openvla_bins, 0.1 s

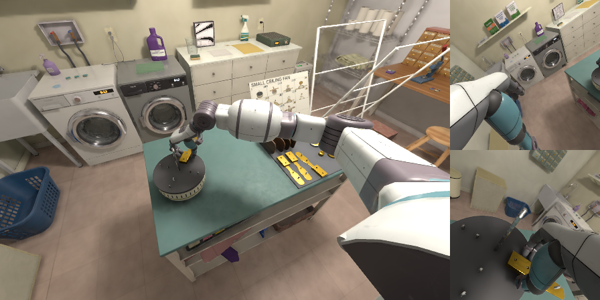R -180 18 779, 1 66 75, -97 -16 15, 46, tips 21 24 153, 29 92 154, 6 90 154. L -591 46 131, 0 69 72, 42 65 -63, 119, tips 21 14 152, 30 -130 154, 6 -130 154. Base. Head -25 46. Camera 684, 0 -69 -72

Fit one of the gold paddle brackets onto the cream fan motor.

128 126 126 128 128 128 100 128 128 128 129 129 128 128 128 128 128 128 128 128 128 128 255 128 128 128 128 128 128 128 128 128 128 128 128 128 128
